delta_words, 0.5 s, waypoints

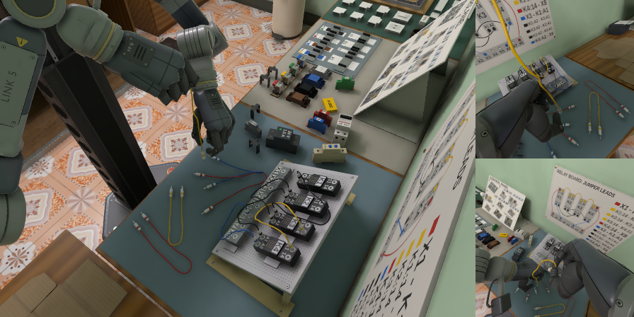R -120 374 434, 13 93 33, 94 -1 -35, 0, tips 18 39 107, 20 50 108, 6 45 63, -10 43 56, -22 42 51. L -105 587 461, -26 92 -28, -64 5 77, 9, tips 18 -30 106, 17 -64 108, 6 -43 74, -10 -41 66, -21 -39 60. Base. Camera 734, -4 80 59, 100 5 0

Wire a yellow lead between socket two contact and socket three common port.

R right 0t501510494i502491493m500500500r500500500l501499501 L left 6 near 6 tipaway 0 open 1t500500501i500500500m500500500r500500500l500500500 B500500500
